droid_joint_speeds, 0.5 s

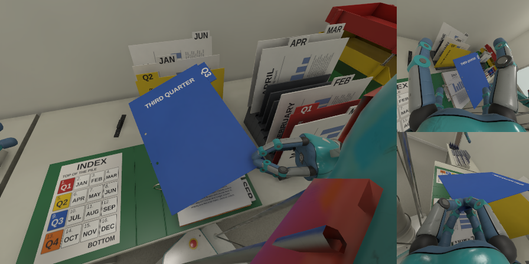R joints -52 14 0 115 108 -54 2, 166 -228 947, 67 71 -23, 61 -70 -37, 0, tips 0 -5 121, 6 0 123, 0 8 122, -7 0 122. L joints 23 43 -41 101 -63 30 -72, 450 90 1075, 31 -93 -18, 6 -17 98, 126, tips 0 73 123, 73 0 123, 0 -73 123, -73 0 123. Torso joints 628. Base. Head -40 52. Camera 133 -48 1215, 47 -40 -79, -64 -77 0

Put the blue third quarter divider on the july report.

[0.31, -0.19, 0.07, -1.09, 0.45, -0.42, -0.39, 1.00, 0.000, 0.000, 0.000, 0.000, 0.000, 0.000, 0.000, 0.000, 0.000, 0.000, 0.000, 0.000, 0.00, 0.00, 0.00, 0.00, 0.00, 0.00, 0.00, 0.00, 0.000, 0.000, 0.000, 0.000, 0.000, 0.000, 0.000, 0.000, 0.000, 0.000, 0.000, 0.000, 0.000, 0.000, 0.000, 0.000, 0.00, 0.00]
